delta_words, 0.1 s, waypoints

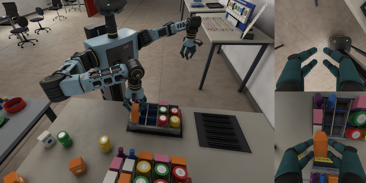R -43 514 474, -6 100 1, 99 6 -9, 30, tips 19 -22 130, 19 24 131, -19 24 131, -19 -23 130. L 322 473 895, 0 100 0, -82 0 -57, 14, tips 18 15 131, 19 -15 131, -19 -16 131, -19 15 131. Base. Camera 703, -4 66 75, 100 6 0

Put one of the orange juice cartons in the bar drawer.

R right 34 up 1 away 16 cw 5 close 14t500523491i500464482m500465484r500532484 L left 1 tipaway 1 open 1t500500499i500500500m500500500r500500500 B500500501
